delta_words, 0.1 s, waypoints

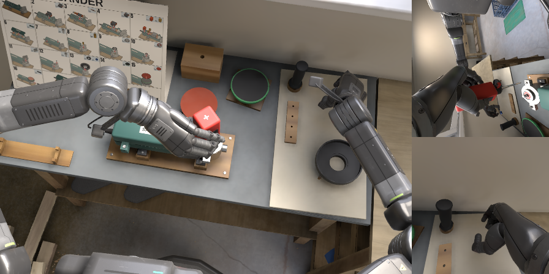R 325 1074 539, -21 94 27, 62 -8 78, 20, tips 17 23 107, 17 71 108, 6 44 74, -10 40 66, -21 39 59. L -5 878 346, 63 68 36, -49 -1 87, 35, tips 16 -22 124, 21 -72 126, 4 -72 125, -12 -71 121, -27 -88 110. Base. Camera 1143, 0 93 36, 100 0 0

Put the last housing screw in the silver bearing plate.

R right 60 down 18 away 33 tipaway 4 cw 21 tipleft 6t500499500i500500500m500500499r500500500l500500500 L left 1 away 1 tipaway 0 close 15t501459483i499524493m500513496r500506498l500500500 B500500500
